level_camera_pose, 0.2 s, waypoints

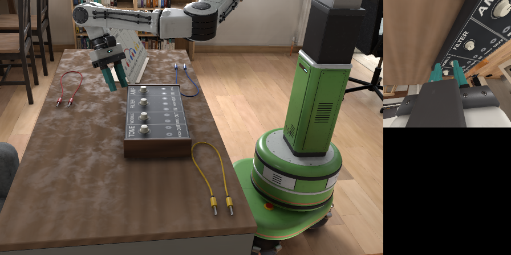R -203 514 1123, 35 90 -27, 74 -9 67, 30. Base. Camera 655, 3 50 86, 100 -6 0
R449628531535590473574491567030 B500500500

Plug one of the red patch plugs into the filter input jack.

R437630538533586462582493556030
